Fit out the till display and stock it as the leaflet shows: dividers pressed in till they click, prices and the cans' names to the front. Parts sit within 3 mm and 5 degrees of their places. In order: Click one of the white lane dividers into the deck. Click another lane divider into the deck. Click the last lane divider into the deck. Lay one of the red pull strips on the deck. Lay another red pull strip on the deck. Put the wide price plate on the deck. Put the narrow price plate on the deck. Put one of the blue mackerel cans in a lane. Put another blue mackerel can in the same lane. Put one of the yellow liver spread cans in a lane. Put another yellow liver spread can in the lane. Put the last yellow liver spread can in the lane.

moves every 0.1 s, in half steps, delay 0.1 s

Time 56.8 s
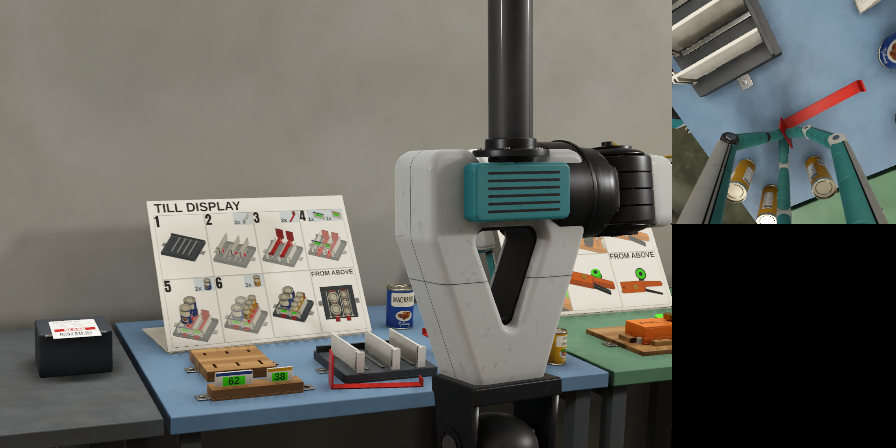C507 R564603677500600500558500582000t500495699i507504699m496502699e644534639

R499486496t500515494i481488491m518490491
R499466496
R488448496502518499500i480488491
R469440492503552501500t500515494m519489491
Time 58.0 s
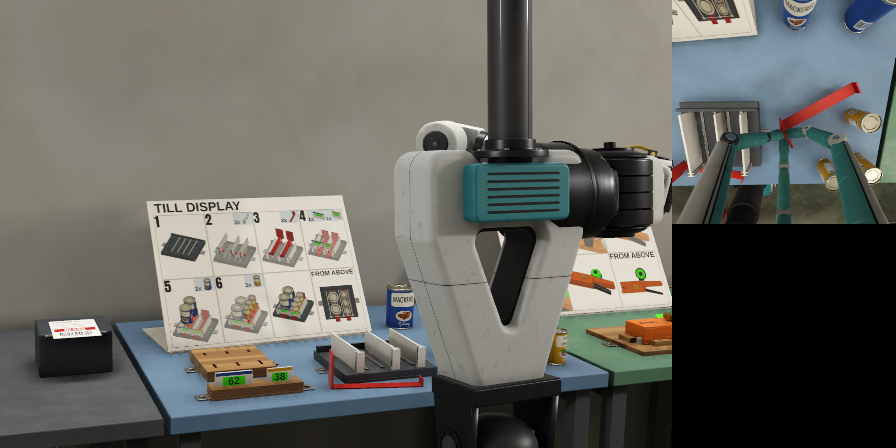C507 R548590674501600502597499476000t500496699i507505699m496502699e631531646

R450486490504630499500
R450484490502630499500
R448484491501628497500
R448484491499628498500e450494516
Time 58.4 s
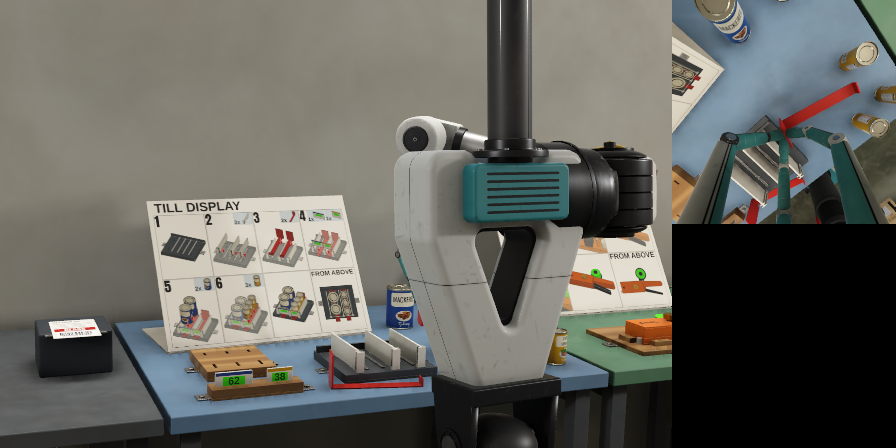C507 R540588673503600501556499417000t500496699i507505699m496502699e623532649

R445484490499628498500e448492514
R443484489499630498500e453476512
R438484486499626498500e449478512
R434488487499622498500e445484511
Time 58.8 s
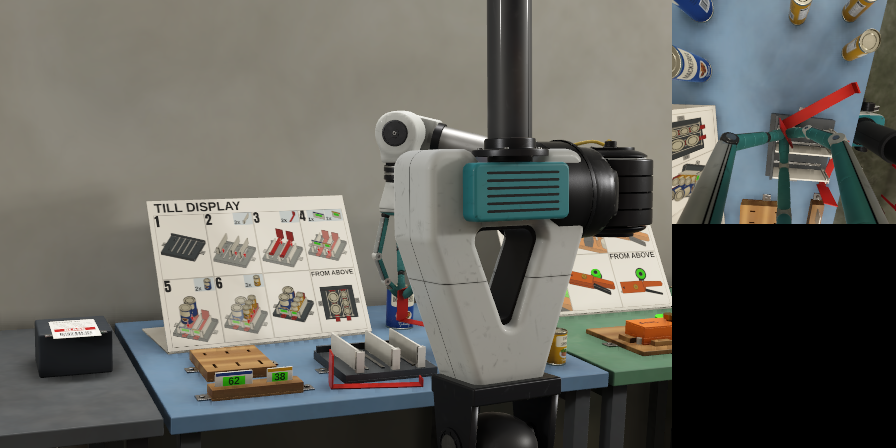C507 R531586671504600498487498401000t500496699i507505699m496502699e614530652

R441498489499598498500e454498508
R461514493500562500500
R481520494
R494516496
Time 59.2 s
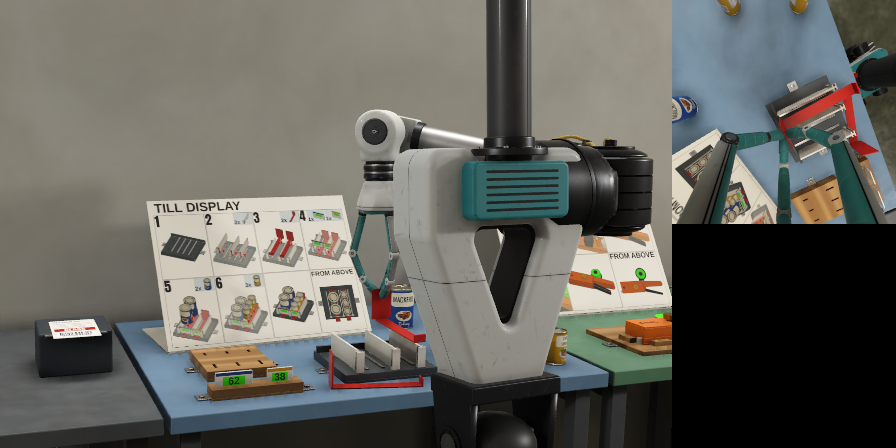C507 R522586670503600495441498420000t500496699i507505699m496502699e605528653

hold
hold
hold
hold
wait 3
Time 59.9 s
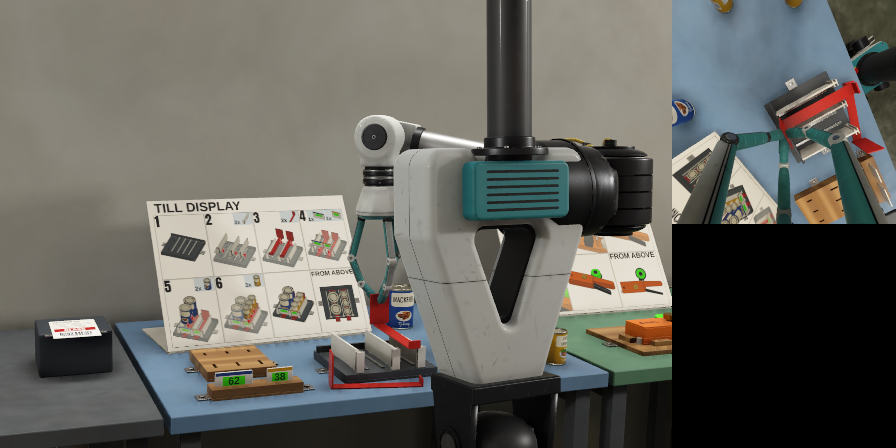C507 R522588670502600495439498421000t500496699i507505699m496502699e605529653

R497500497
R497506497
R499518496
R499528496503498501500
R501534496
R501534496504500501500
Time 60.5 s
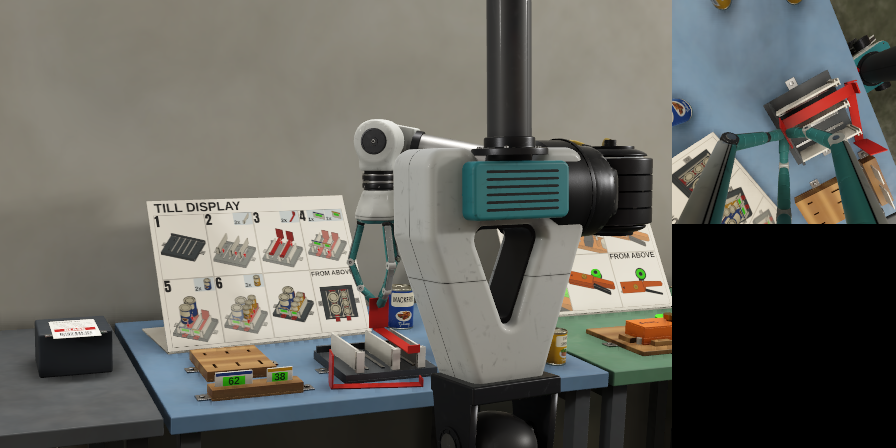C507 R521591670502600496439498421000t500496699i507505699m496502699e606531653

R501528496
R499522496503500501500
R499514498
R499510498500500500500
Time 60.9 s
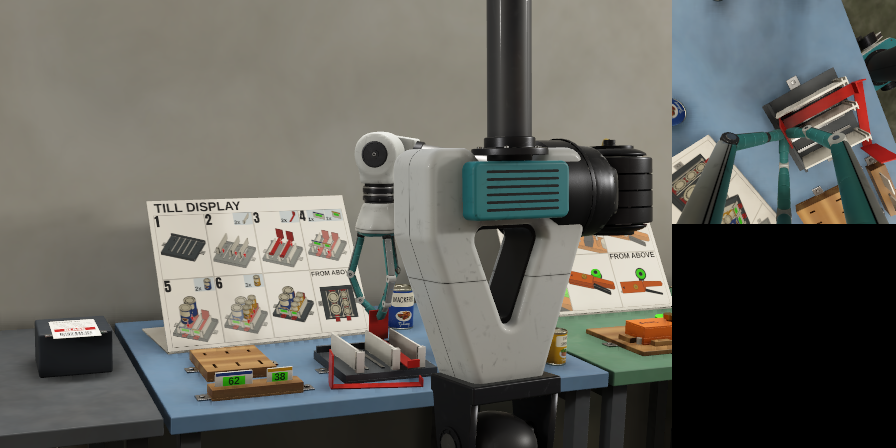C507 R521596669502600497439499421000t500496699i507505699m496502699e607533653

R498508501497500499500
R498506501
R498506501496500499500
R498504501496500499500
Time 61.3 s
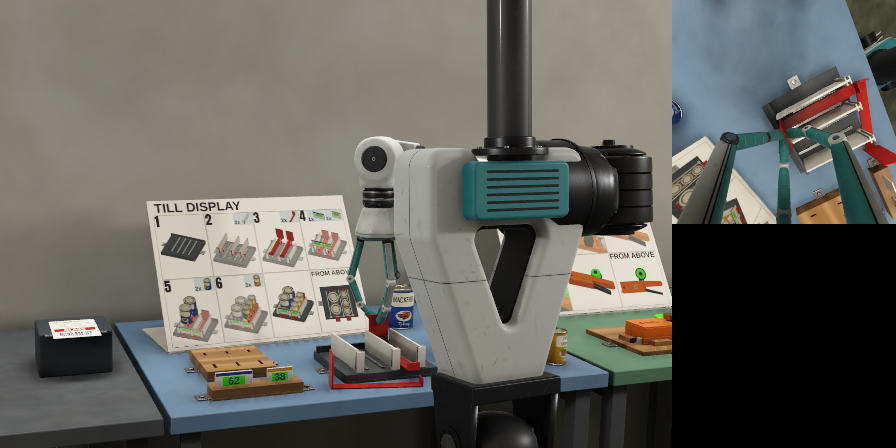C507 R521598670502600497439499421000t500496699i507505699m496502699e606534653

hold
hold
R499498498499500498500
hold
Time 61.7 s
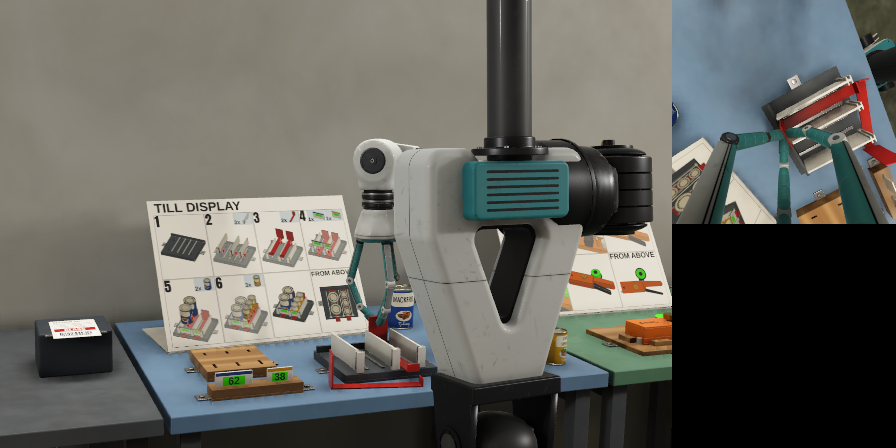C507 R521599670502600495439497421000t500496699i507505699m496502699e606534653

hold
hold
R499496496t500508497i490493496m510494496
Rt500501500i500500501m500500501
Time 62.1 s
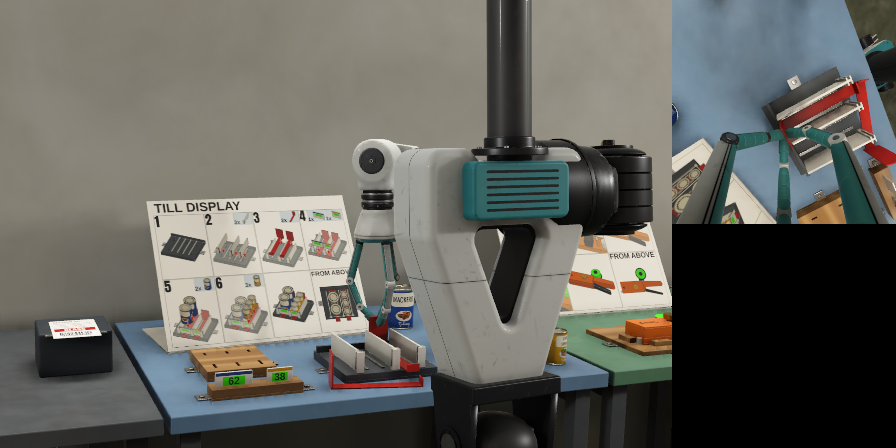C507 R521599670503600494439497421000t500496699i507505699m496502699e605534653

R499494496t500499500i501500500m499500500
R499490496t500498500i501501500m499501500
R499470496t500498500i501501499m499501499
R497452491500496500500t500498499i502501499m498501499
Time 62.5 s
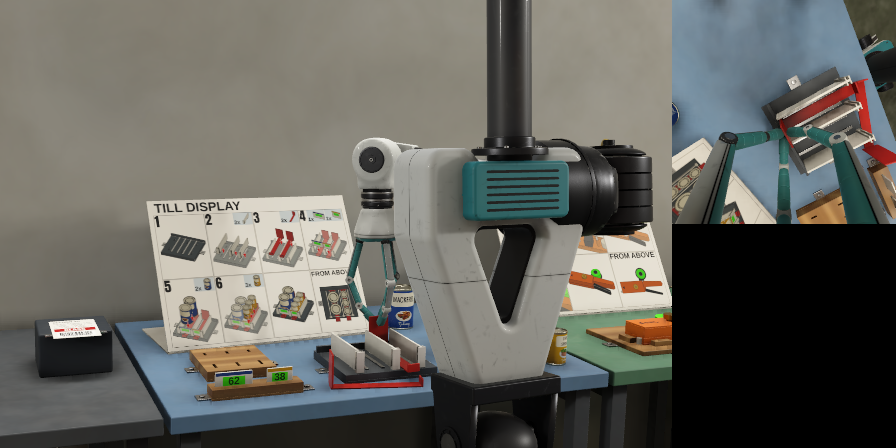C507 R521598670503600494439497421004t500493699i509506700m494503699e605534653

R483442464501474502500t500491500i507504499m492504500
R466446427501448504500t500490501m491505501
R452464394502420506500i504502500
R442486374502402506500t500496500
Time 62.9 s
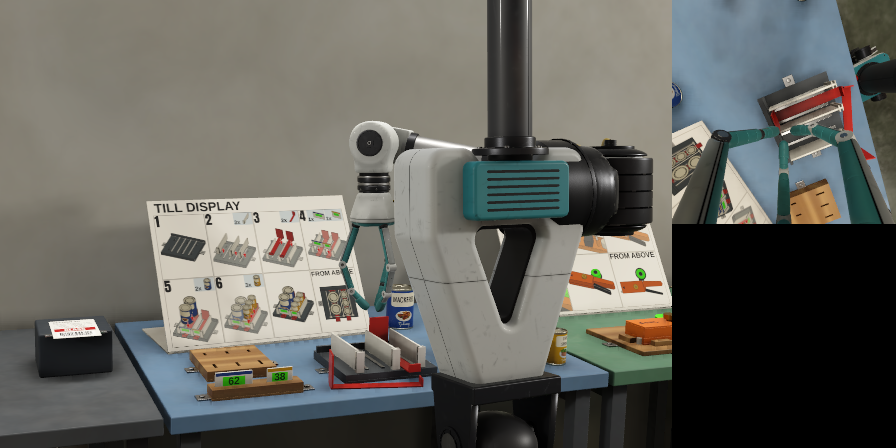C507 R518590664502600495454497411021t500484699i516510699m486508699e604531654

R440502366502390506500m499501500
R439510365502386506500t500499500
R441512364501388504500
R443514370501396504500
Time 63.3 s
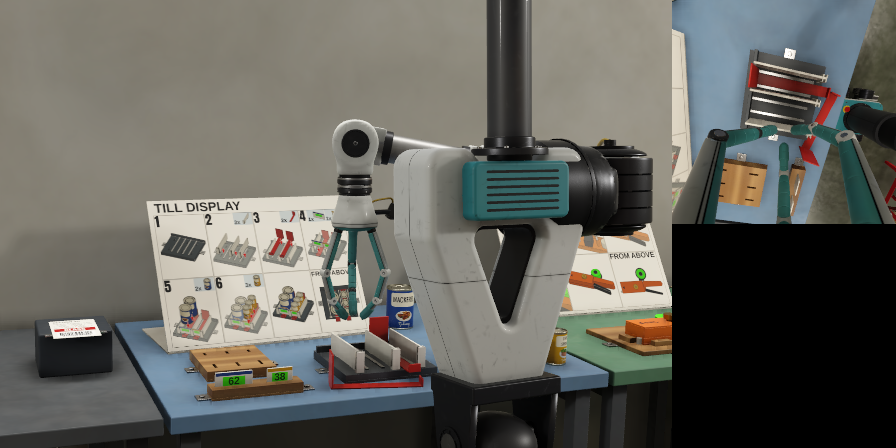C507 R508590643501600498513498401024t500481699i516509699m484509700e596531654

R450520384501414504500e434508498
R458526405501434502500
R473532437501458502500
R486534467
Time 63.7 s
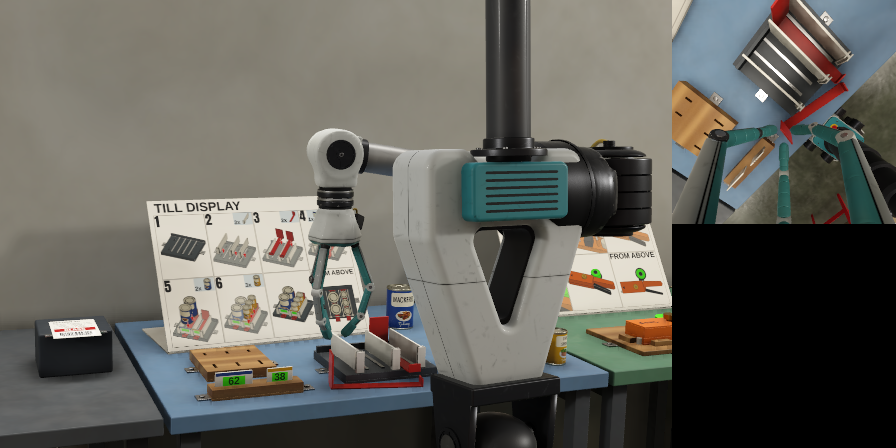C507 R501594625501600500557500418024t500481700i516509699m484509700e584533654

R495526487
R501514496500498500500
hold
hold
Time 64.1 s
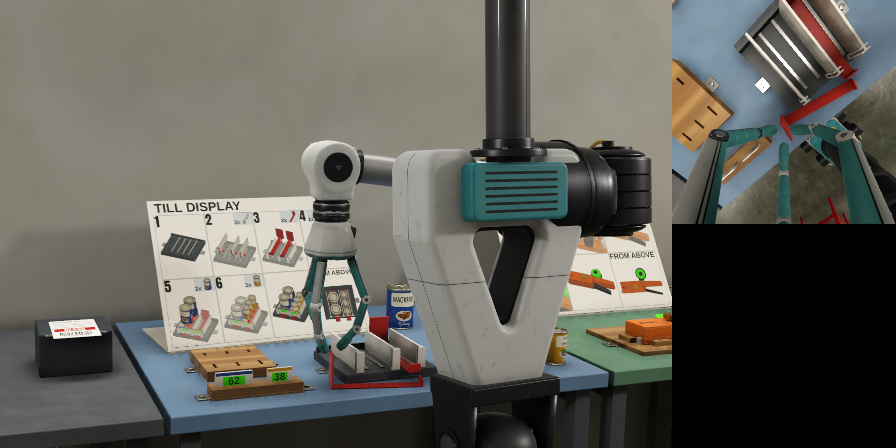C507 R500598622500600500562500422024t500481700i516509699m484509700e581535654

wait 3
R499508496t500505500i497498500m504498500
R499518496
R499526496t500505500i497498500m504498500
R499524496t500505500i497498500m504497500
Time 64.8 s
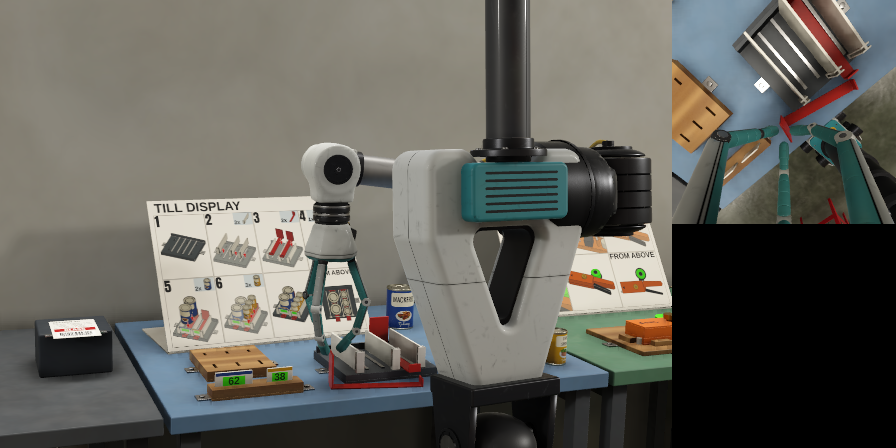C507 R500599622500600500562500422017t500485700i513508699m487508700e582536654

R499516498501498502500t500505500i497498500m504497500
R499508498t500505500i497498500m504497500
Rt500505500i497498500m505498500
Rt500505500i497498500m505498500
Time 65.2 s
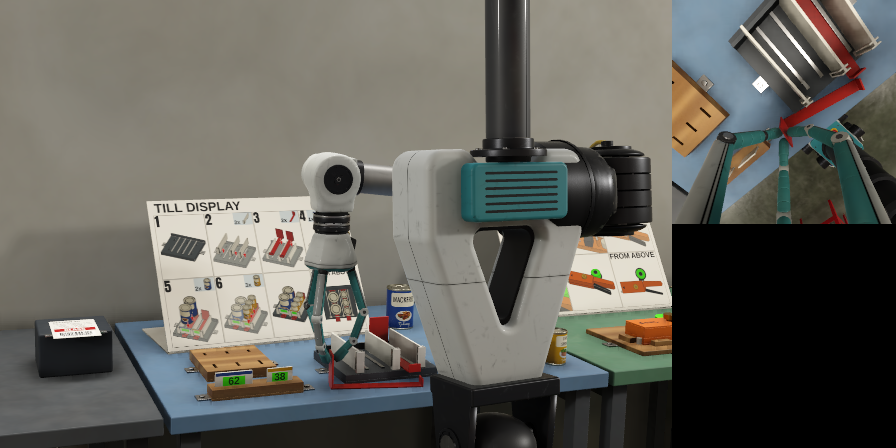C507 R500603622500600500563500422007t500491700i510506699m492504700e582538654

Rt500505500i496498500m505498500
Rt500504498i496498498m504498498
Rt500509496i489493495m511493494
Rt500515493i481489491m519489490
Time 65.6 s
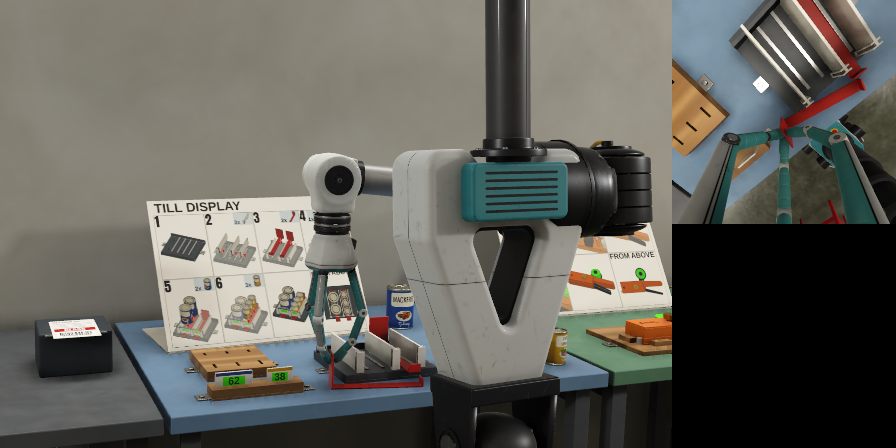C507 R500603622500600500563500422002t500495700i509505700m495503700e582538654

Rt500516493i480488491m520488490
hold
hold
R499476496
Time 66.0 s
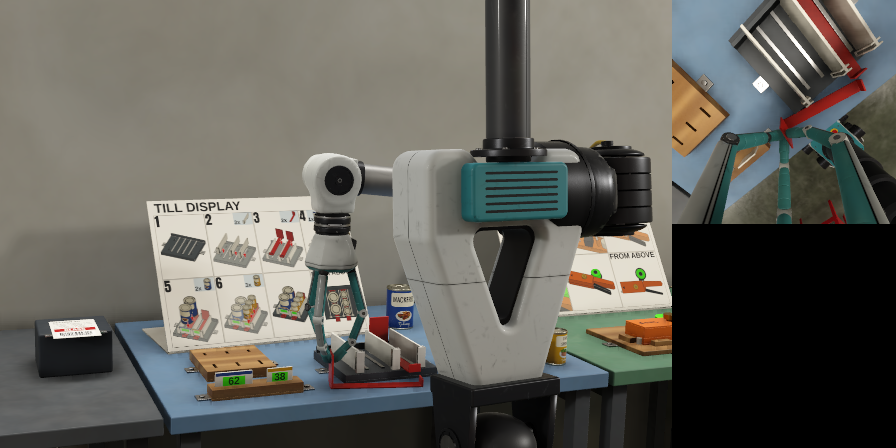C507 R500603622500600500563500422000t500496699i507505699m496503699e582538654

R499448498500504500500
R500412506501518497500
R504392522501538497500
R511400555501566496500e520426503
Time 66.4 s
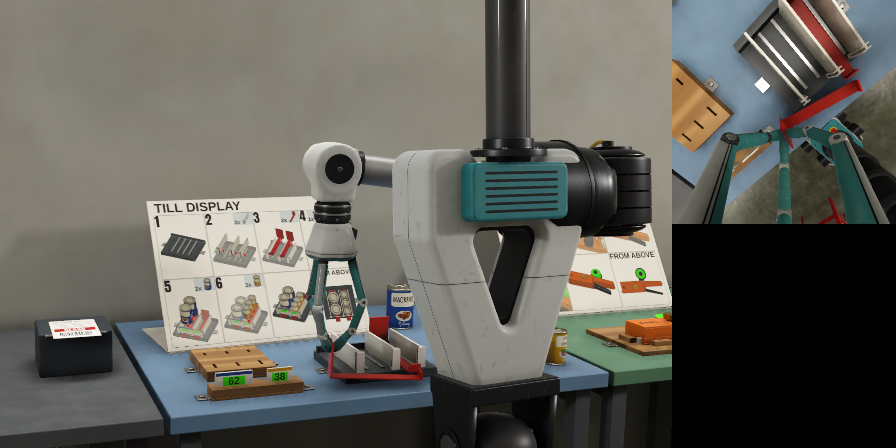C507 R500596622500600500561500421000t500496699i507505699m496503699e582535654

R518422593498594494500e544430504
R527452622498614494500e554448502
R527472635496626495500
R530488638496626495500
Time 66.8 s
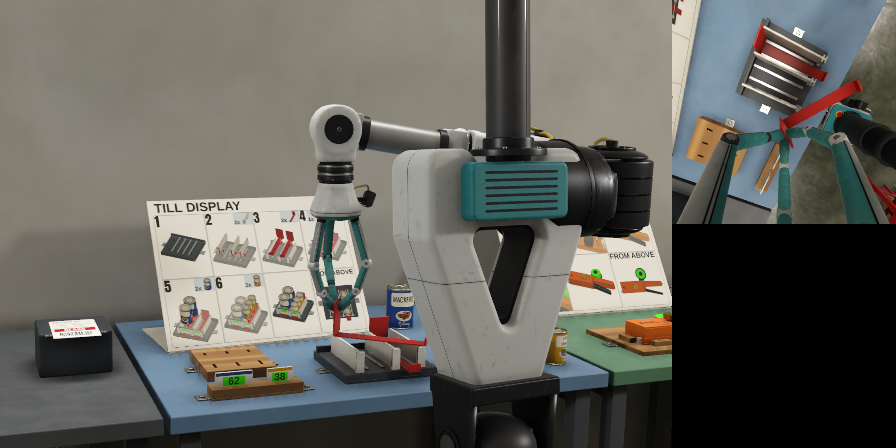C507 R502583635502600499519498402000t500496699i507505699m496503699e586524654

R529494634497618497500
R527508618497596497500
R521522594499574498500
R512534557500546500500
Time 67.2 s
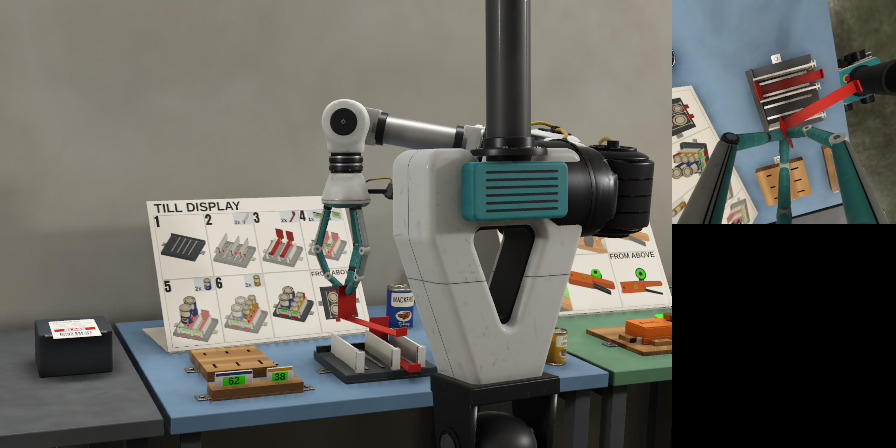C507 R507582657502600494454496411000t500496699i507505699m496503699e593523654

R505536526
R502526506502508499500
R500514500
R499504498
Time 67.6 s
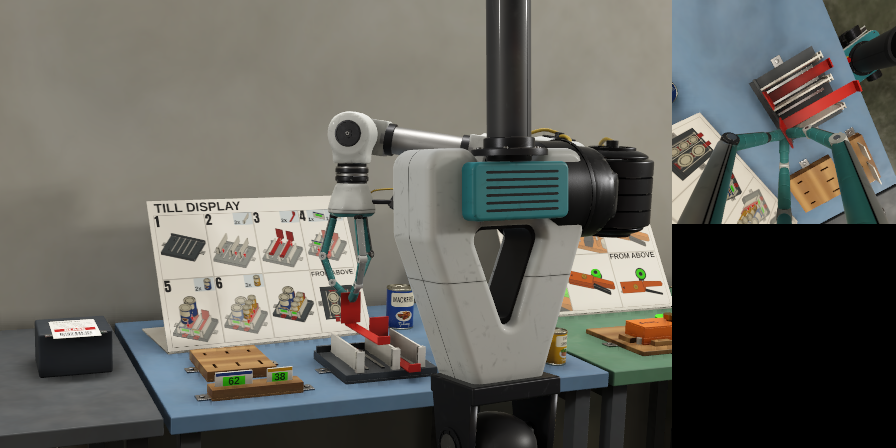C507 R509587665501600493437495422000t500496699i507505699m496503699e595526655

hold
hold
hold
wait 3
R498500494503498501500
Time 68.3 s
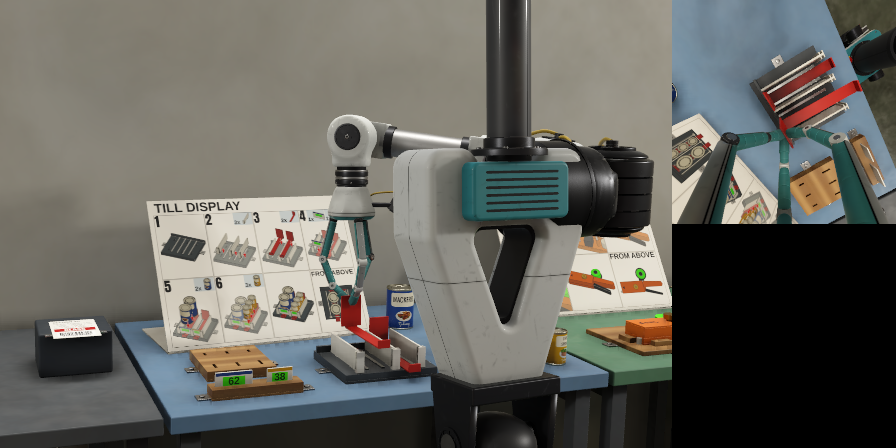C507 R509588665502600494437496422000t500496699i507505699m496503699e595526655

R498506494503496503500
R498518494506496504500
R500528494
R500534494
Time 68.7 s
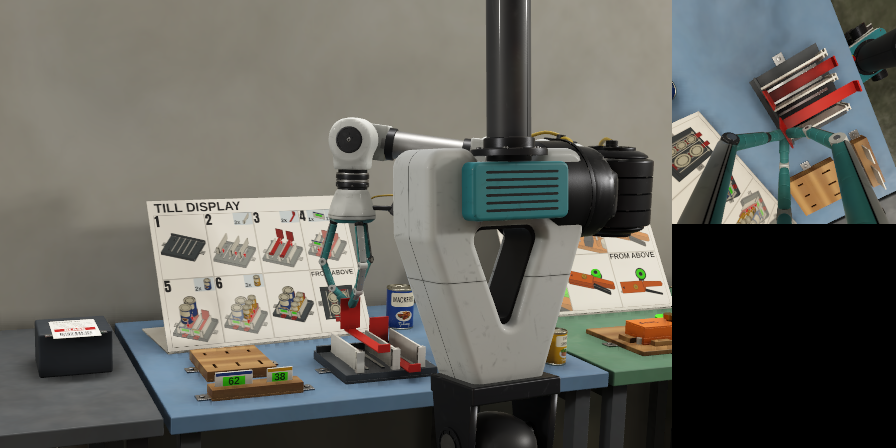C507 R508590665500600496439497421000t500496698i507505699m496503699e595526654

R500534494503500501500
R499528496503500501500
R499520498
R499514498
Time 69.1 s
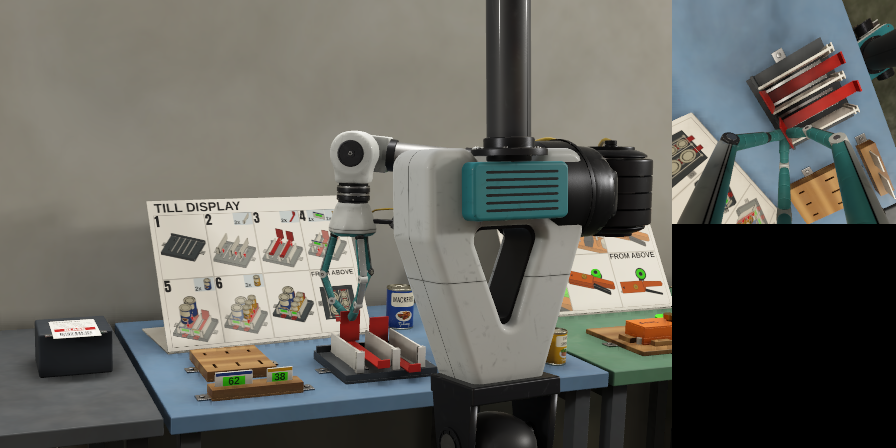C507 R508596664499600497439497421000t500496698i507505699m496503699e597529654

R499510498
R498508501
R498506501497500499500
R498506501495500498500
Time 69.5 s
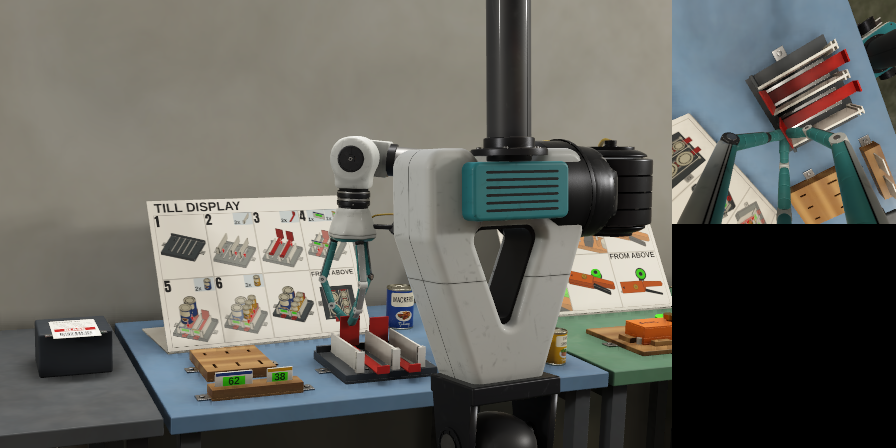C507 R508598665499600497439497421000t500496698i507505699m496503699e597530654

R498504501495500498500
hold
R497500499
hold
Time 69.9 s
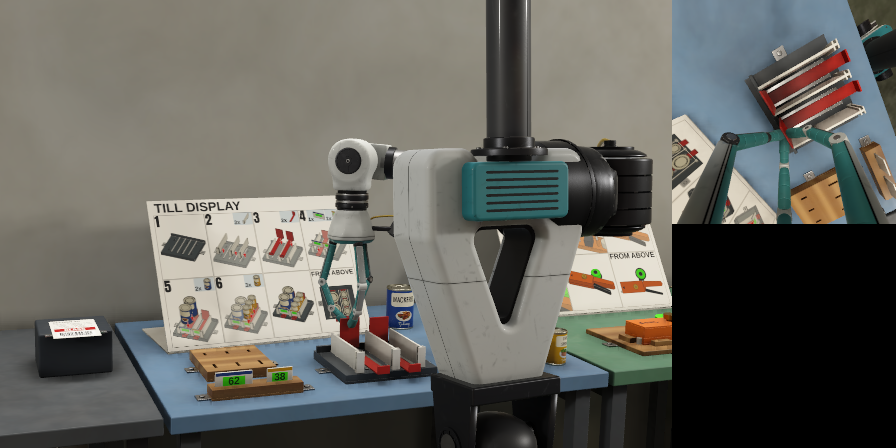C507 R508599665500600495439496421000t500496698i507505699m496503699e596531654

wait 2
R499496498t500511496i486491494m515491493
R499494498t500504499i495497498m505497498
Rt500499500i501500500m499500500
R499490498t500499500i501501500m499501500
R499474496t500498500i501501500m499501500
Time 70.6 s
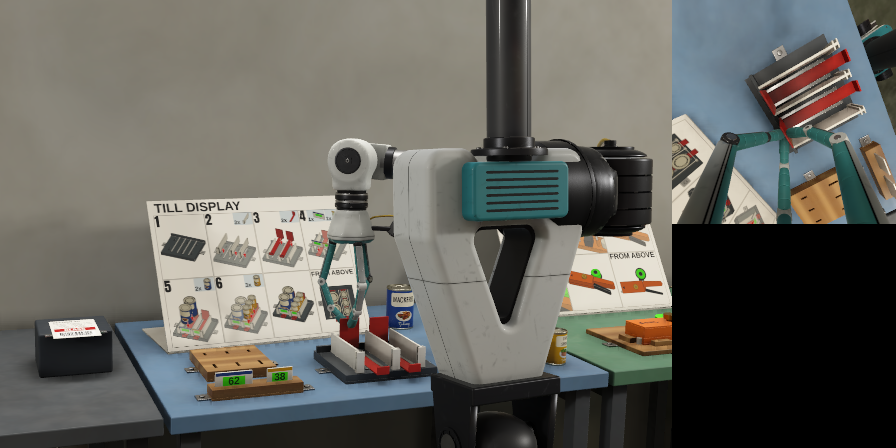C507 R508599665500600495439496421001t500495699i509506699m495503699e596531654

R495456493500498500500t500498500i501501500m498501500
R480442473500490500500t500493500i504502500m495503500
R460440448500478500500t500493500i505502500m494503500
R439456424503466501500t500494500i503501500
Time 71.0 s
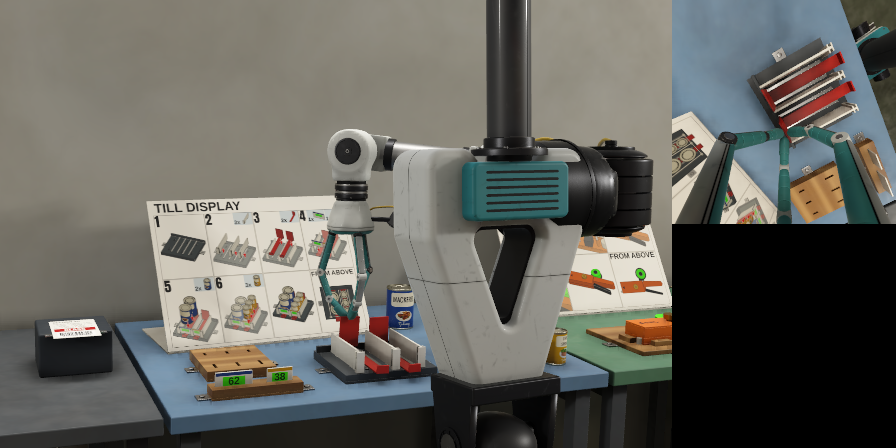C507 R507593664500600495440496420007t500492699i511507699m492505699e595529654

R426478405503456501500
R418496395503450501500i499499500
R415504392503446501500
R412508391503442503500
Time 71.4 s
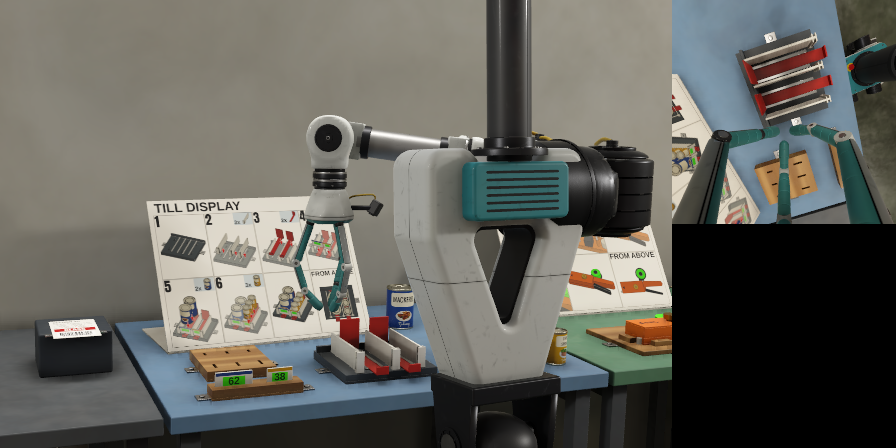C507 R497588651501600496459497409017t500486699i514508699m488507699e584526654

R414510390503440503500
R414510390503438503500
R414510390503440501500
R414510390503442501500
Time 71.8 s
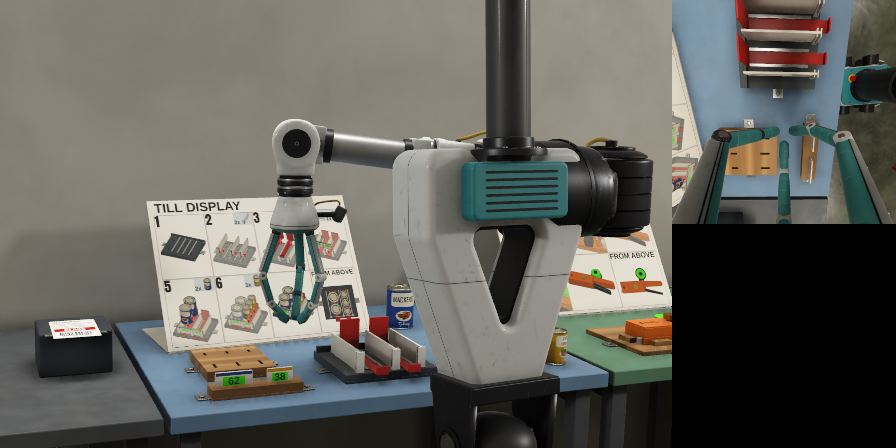C507 R483590634500600498491498400016t500486699i513507699m488507699e569527652

R415514392503446501500
R420526399501452502500
R430540410501458502500
R450556437501470502500
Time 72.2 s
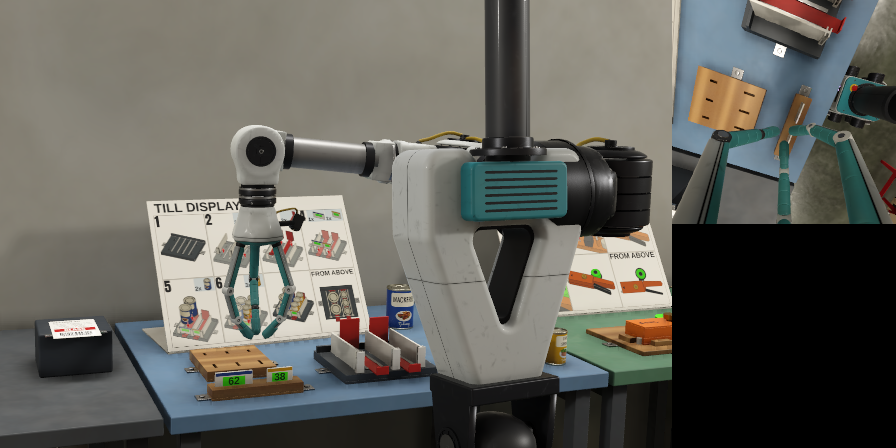C507 R469593616501600500523499403016t500486699i513507699m488507699e552527646

R472566463501480502500
R488560483
R497550492
R499530496
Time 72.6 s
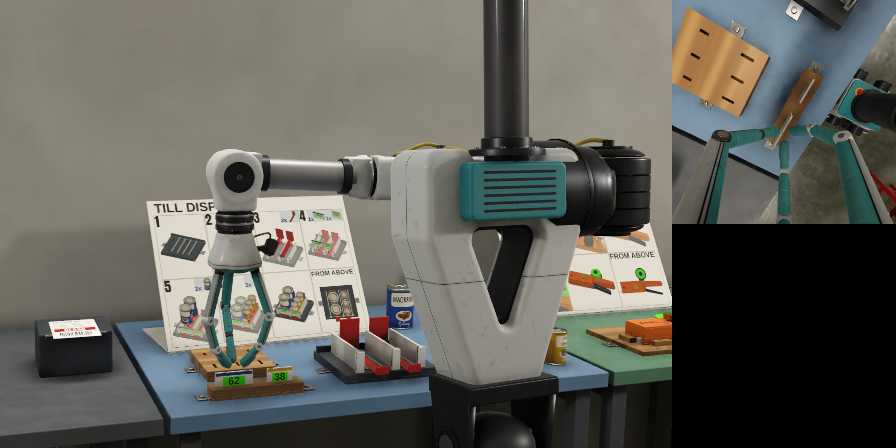C507 R462603608500600500536500407016t500486699i513507699m488507699e545533642

hold
hold
hold
hold
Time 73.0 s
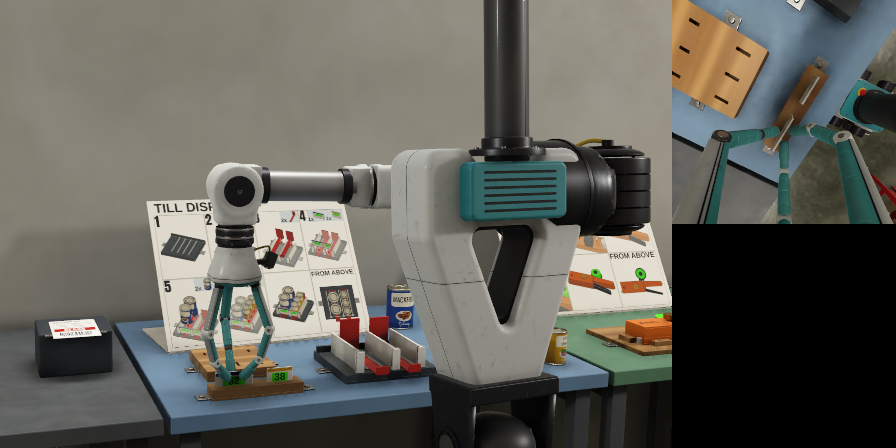C507 R462607608500600500537500407016t500486699i513507699m488507699e545535642

hold
R499498498502500499500t500502500i498499500m502499500
Rt500504500i496498500m504498500
Ri496498500
Rt500504500i496498500m504497500
Rt500504500i496498500m504497500
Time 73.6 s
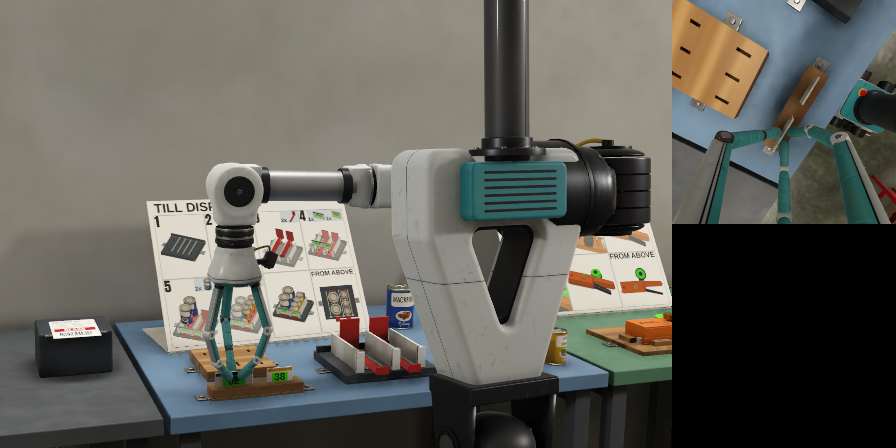C507 R462607608500600500536500407008t500489699i510506699m491505699e545534642

Rt500504500i496498500m504497500
Rt500499500i496497500m500499500
Ri496497500m499500500
Rt500502499i499498499m502498499
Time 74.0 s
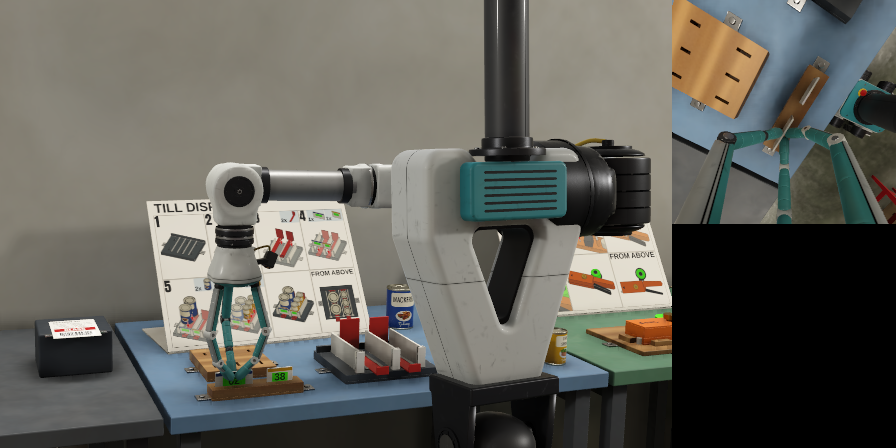C507 R462607608500600500536500407004t500490700i506504700m493504700e545534642

Rt500509497i492495496m511494496
Rt500515495i485491492m518490492
Rt500518493i480488490m521488490
Rm520488490
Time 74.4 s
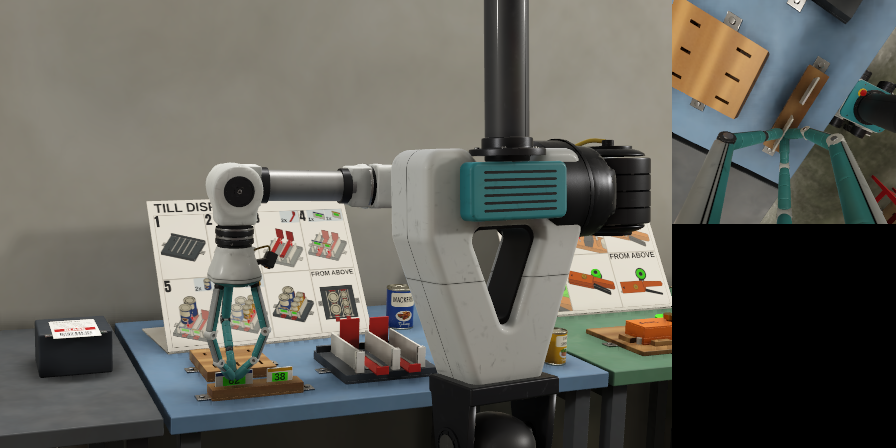C507 R462607608500600500536500407000t500492699i504503699m496503699e544534642

hold
R501500497
hold
hold
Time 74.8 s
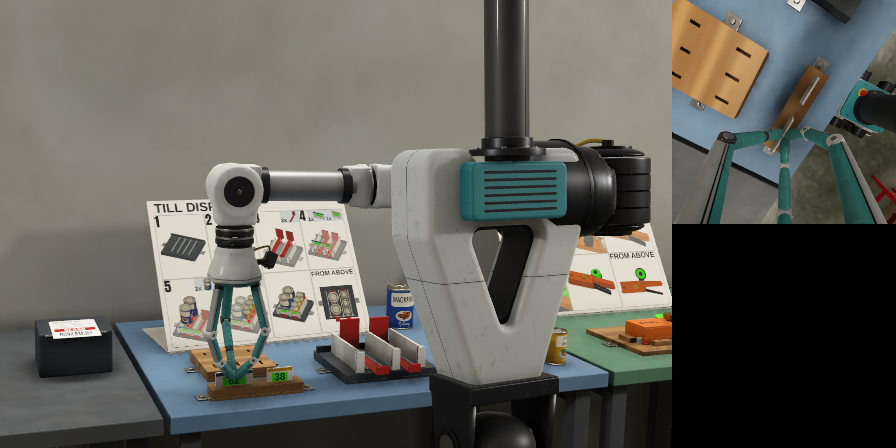C507 R462607608500600500537500407000t500493698i504503699m496504699e545534642

hold
R499476498
R504452499
R524426508
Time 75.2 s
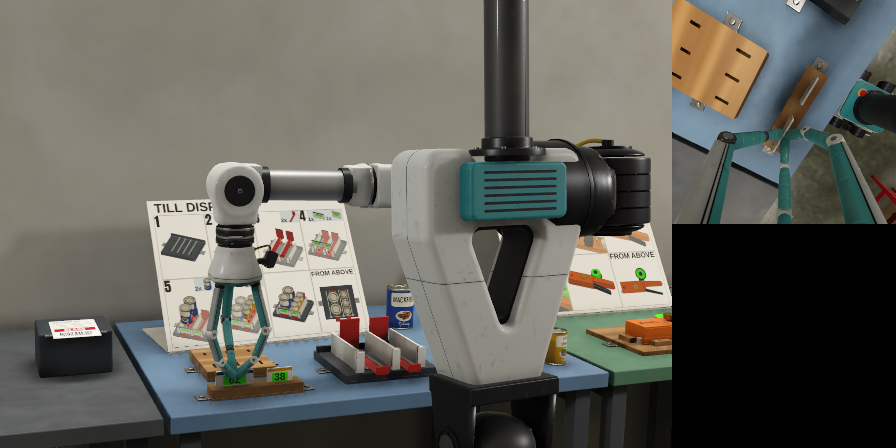C507 R463605608500600500536500407000t500493698i504504699m496504699e545534642

R552418520501500497500
R585432536
R612452545502500495500
R627470552502500495500e615478542
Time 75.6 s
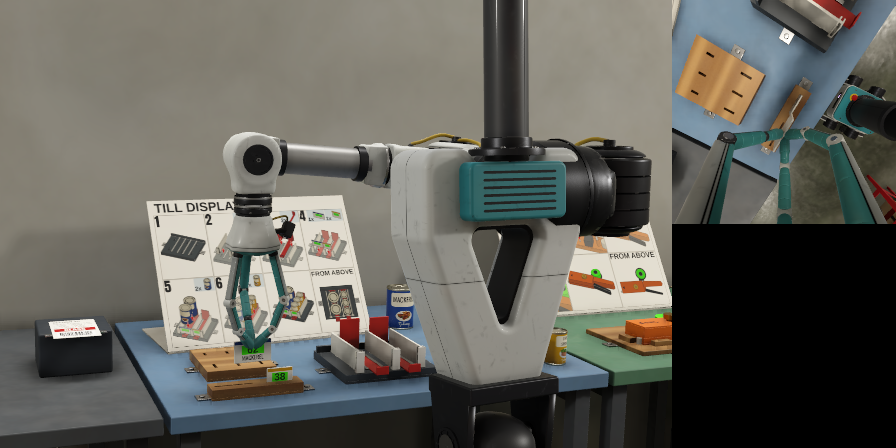C507 R472594612500600501536501407000t500493698i504503699m496504699e551528646

R631480553504500492500
R632484555
R633486552502500493500
R631486553502500493500
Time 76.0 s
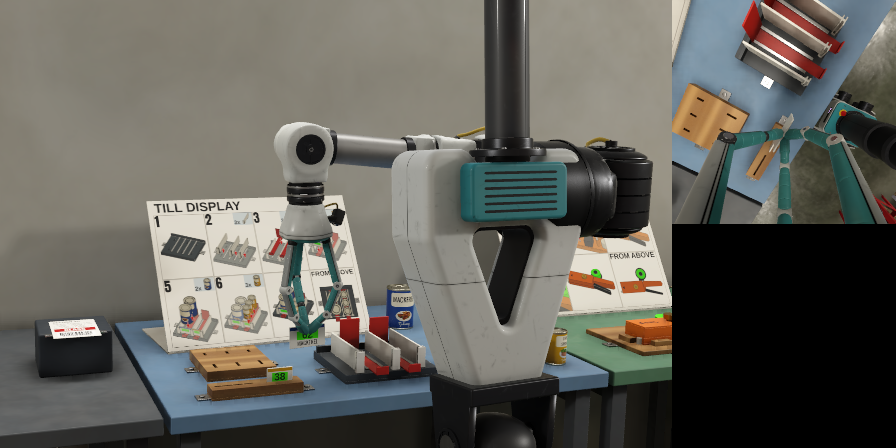C507 R493590622503600503537502407000t500493698i504503699m496504699e570525652

R626488551502500493500
R612494545502500495500
R594502537502500495500
R564516524
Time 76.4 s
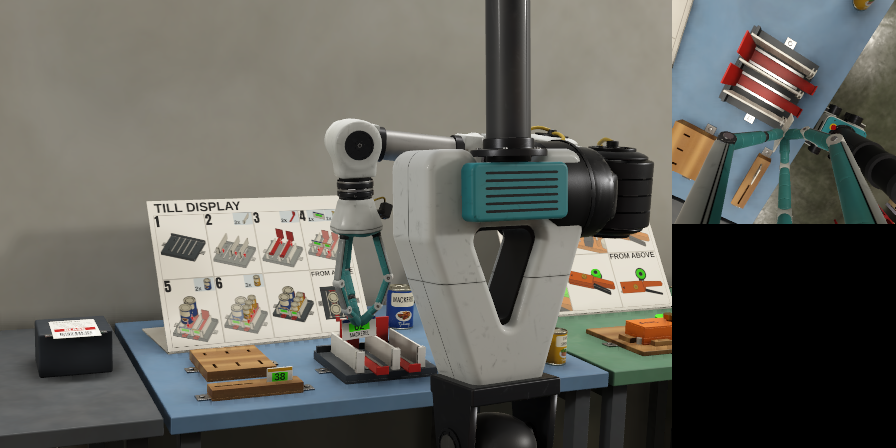C507 R514589631505600504536502407000t500493698i504503699m496504699e592524655

R534526513
R514522504
R504512499
hold
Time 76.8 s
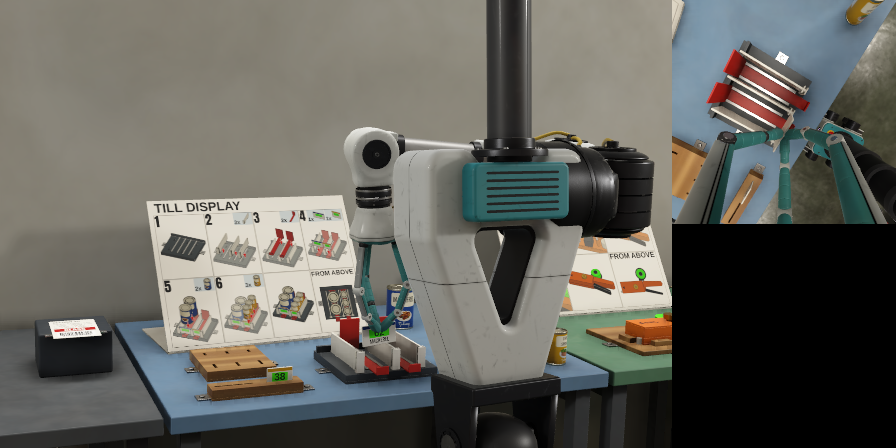C507 R520593634507600504537502407000t500493698i504503699m496504699e600526654

hold
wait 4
R497500499
R497502497497500499500
R497504497495500498500
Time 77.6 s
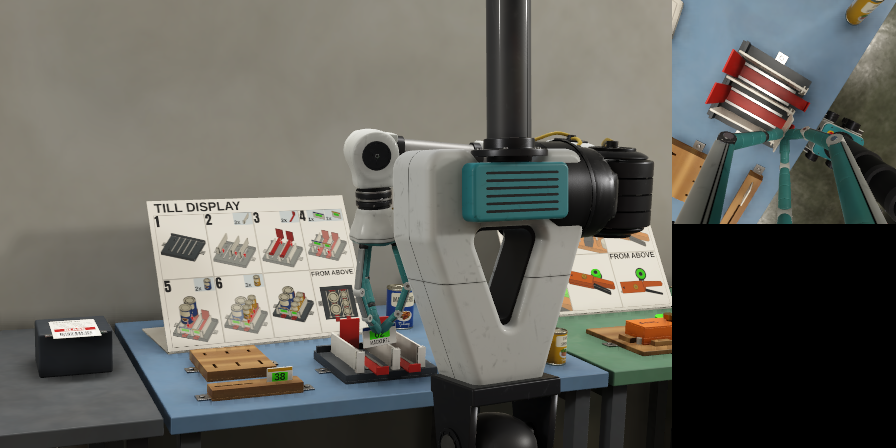C507 R520593634507600504537502407000t500493698i504503699m496504699e600526654

R497506497
R497506499
R499506496500500500500
R497504497
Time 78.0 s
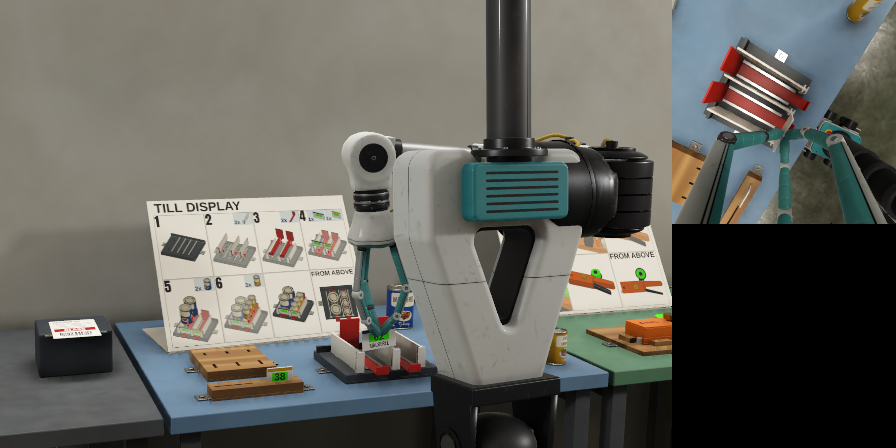C507 R520594634508600502537499407000t500493698i504503699m496504699e600527654

R496504495501500502500
R497504497499500504500
R499506498498500507500
R504508499497500510500
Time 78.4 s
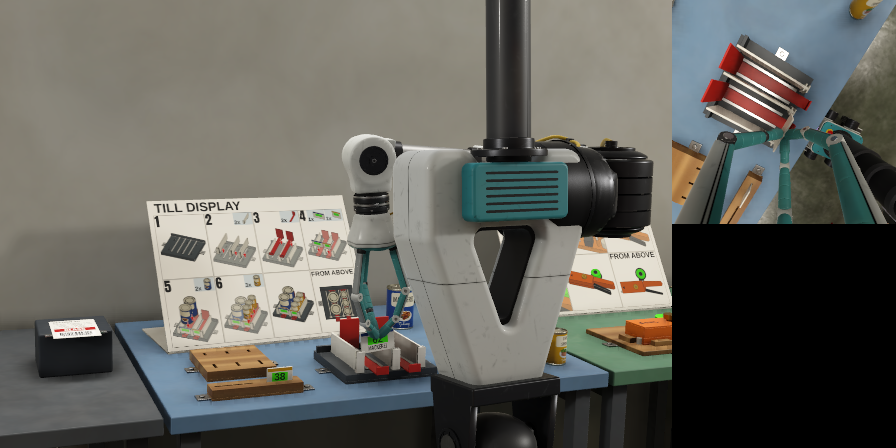C507 R519595633506600502537499407000t500493698i504503699m496504699e600528654

R506510500497500510500
R506510498496500508500
R502512499498500505500
R499514498
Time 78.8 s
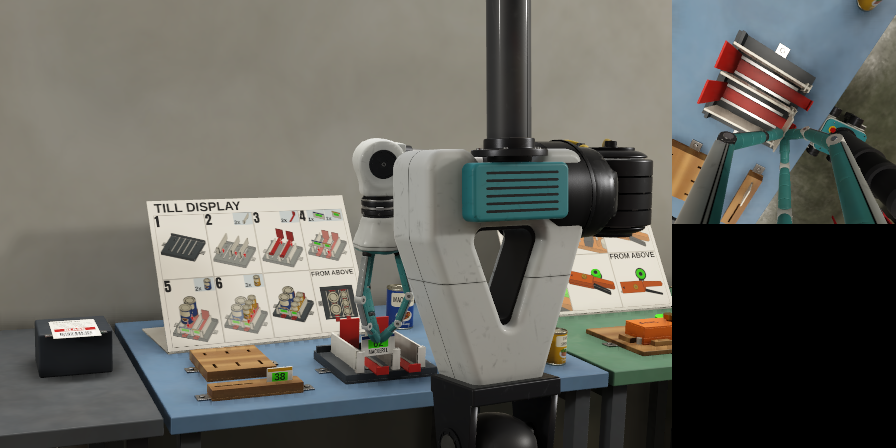C507 R520597633502600500537499407000t500493698i504503699m496504699e604530654

R499514498
R499514498
R499512498
R499512496
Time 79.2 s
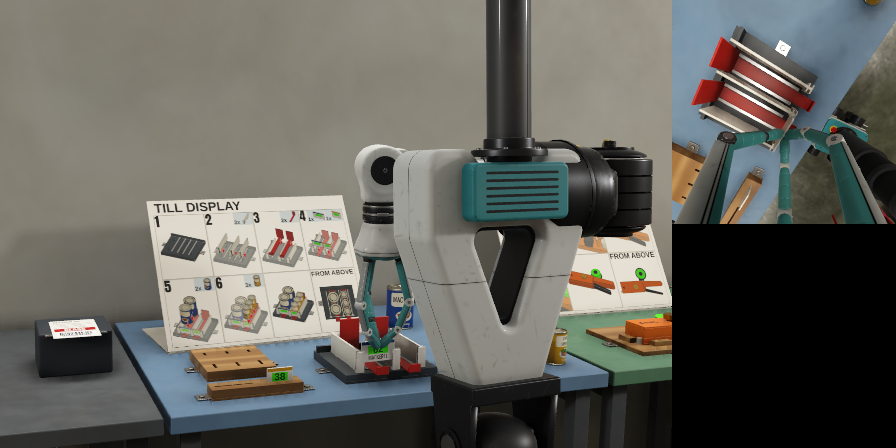C507 R520600634501600500537499407000t500493698i504504699m496504699e605531653

R499512496
R499510496
R499508498
R499506498
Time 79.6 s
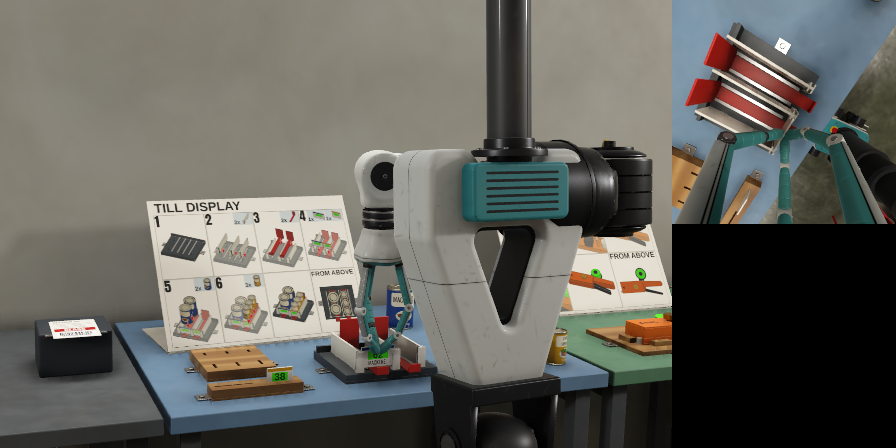C507 R520602633501600499537499407000t500493698i504503699m496504699e605533653

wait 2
Rt500514495i483489492m517489492
R499498498t500506498i492495497m508495497
R499496498t500499500i501500500m499500500
R499492498t500499500
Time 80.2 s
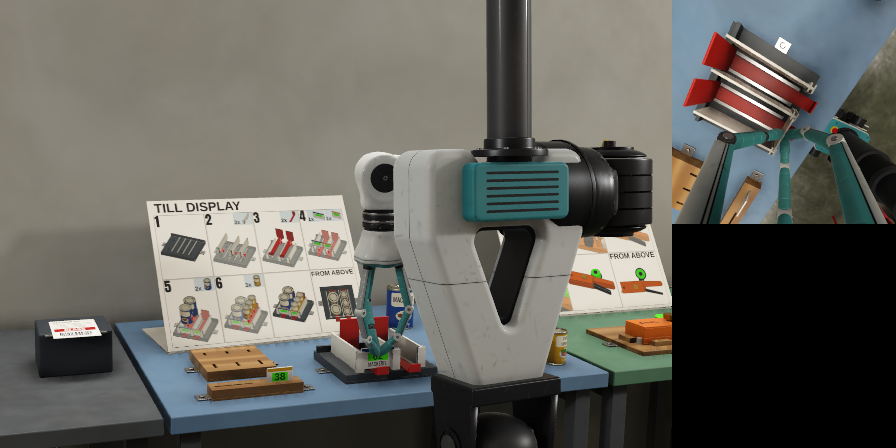C507 R520603634501600500537499407000t500492699i504504699m496504699e606533653

R499476496t500499500i501501500m499501500
R492460494t500499500i502501500m498501500
R464454481t500497500i503502500m497502500e462474505
R428460466t500494500i507503500m494502500
